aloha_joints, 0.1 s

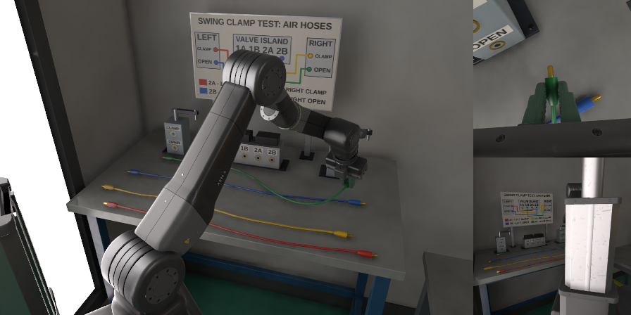R joints -17 53 64 4 37 -6, 751 148 902, 39 16 -91, 34 -94 -1, 14. Torso joints 445. Base. Camera -45 -547 1562, 43 76 -49, 86 -50 -2
[-0.291, 0.933, 1.122, 0.062, 0.652, -0.097, 0.13, 0.445, 0.000, 0.000, 0.000]

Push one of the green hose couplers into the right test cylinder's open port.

[-0.294, 0.931, 1.109, 0.163, 0.684, -0.320, 0.00, 0.445, 0.000, 0.000, 0.000]
